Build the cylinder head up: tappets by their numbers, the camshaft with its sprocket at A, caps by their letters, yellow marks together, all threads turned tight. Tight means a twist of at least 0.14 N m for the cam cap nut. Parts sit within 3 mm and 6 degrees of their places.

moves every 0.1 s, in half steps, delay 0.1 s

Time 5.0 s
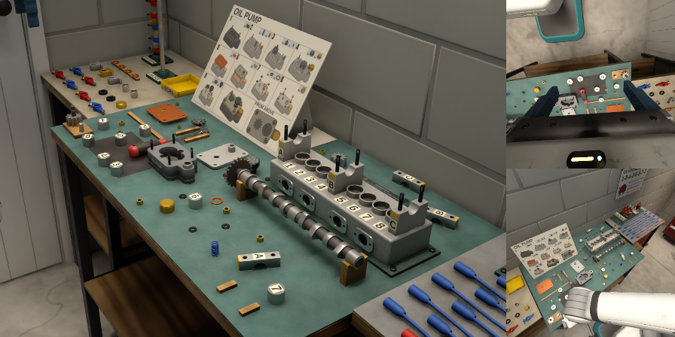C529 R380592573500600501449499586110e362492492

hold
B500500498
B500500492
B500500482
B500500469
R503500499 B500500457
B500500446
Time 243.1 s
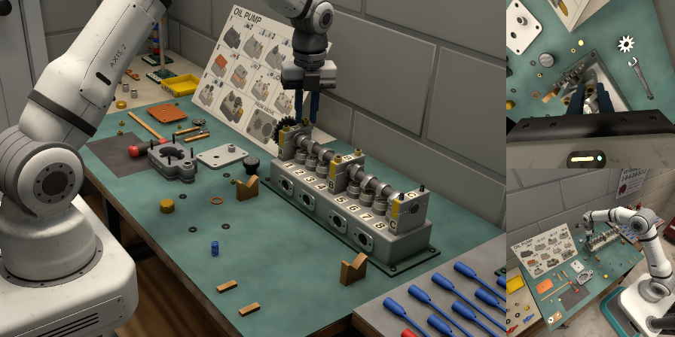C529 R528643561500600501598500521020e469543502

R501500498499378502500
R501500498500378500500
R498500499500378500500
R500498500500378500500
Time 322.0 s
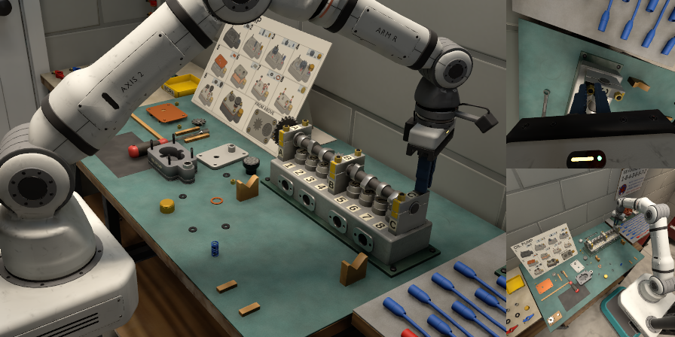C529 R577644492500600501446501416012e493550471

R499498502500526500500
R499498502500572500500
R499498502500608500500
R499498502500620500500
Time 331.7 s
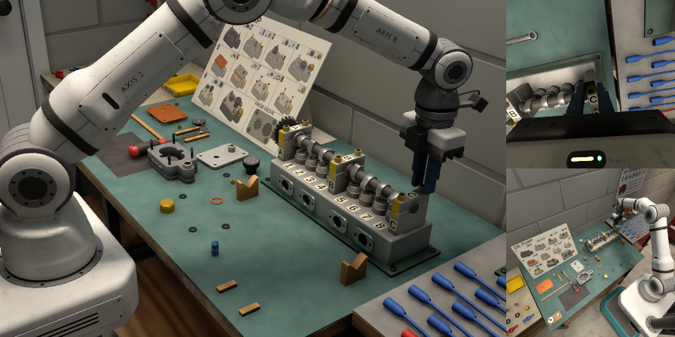C529 R577644492500600501546501411020e493550471

R498500499500406500500
R498500499500382500500
R500498500500378500500
R500500500499378502500
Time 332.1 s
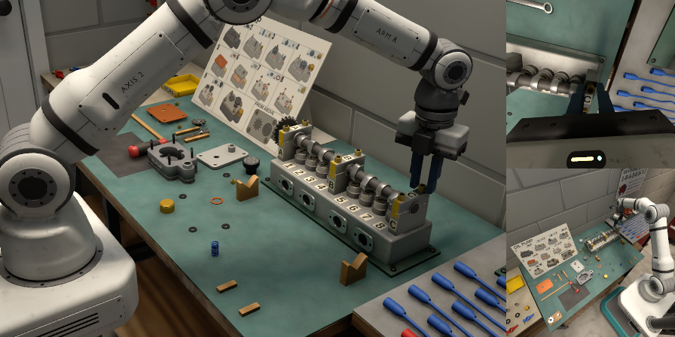C529 R577644492500600501586501448020e493550471

R500500500499378502500
R498500499500378500500
R500498500502378501500
R500498500500378500500
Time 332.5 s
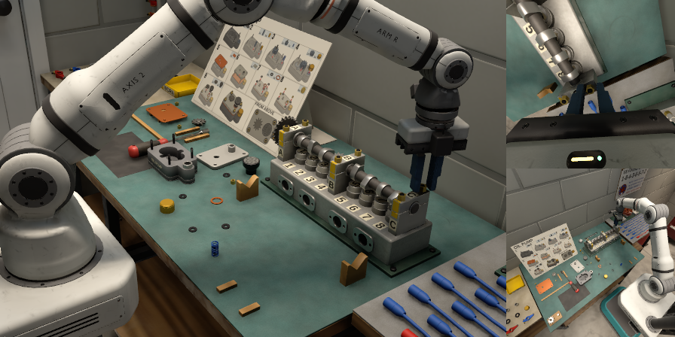C529 R577644492500600500595500532020e493551471

R501500498499378502500
R498500499499378502500
R498500499500378500500
R500500500502378501500
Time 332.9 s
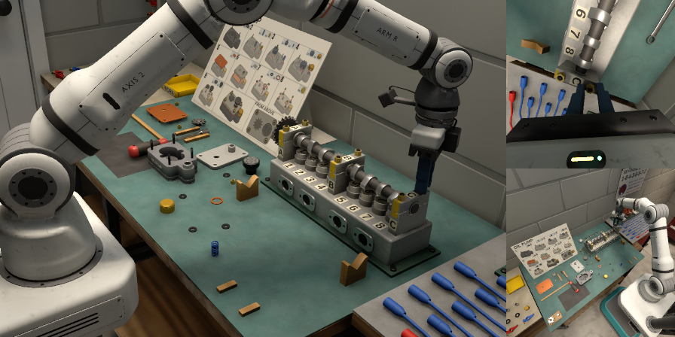C529 R577644492499600499536501593020e493551472

R500498500500378500500
R501500498500378500500
R500498500500378500500
R500498500500378500500
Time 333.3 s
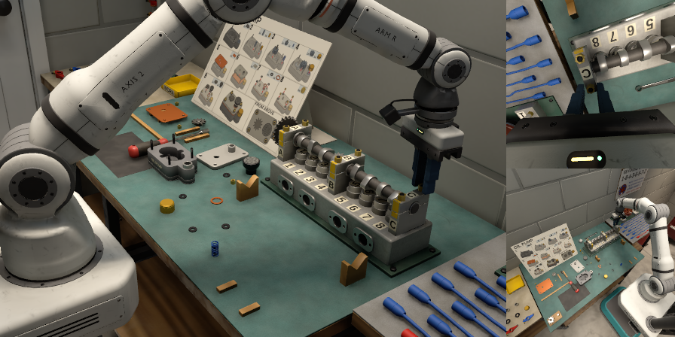C529 R577644492501600499452501588020e493550472

R500500500500378500500
R500500500500378500500
R500498500500378500500
R500498500499378502500
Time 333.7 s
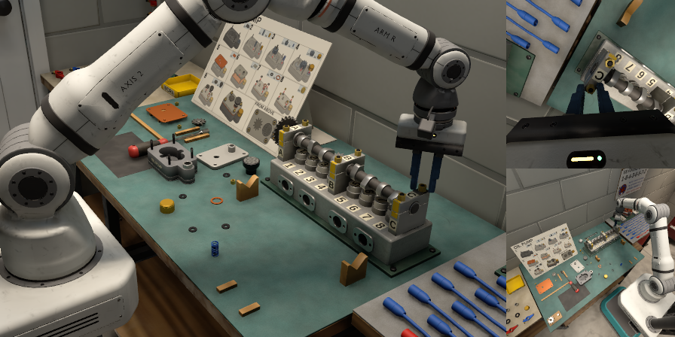C529 R577644492501600500402501520020e493550471

R500500500501378503500
R500500500502378501500
R500500500502386501486
R497498501500426500500
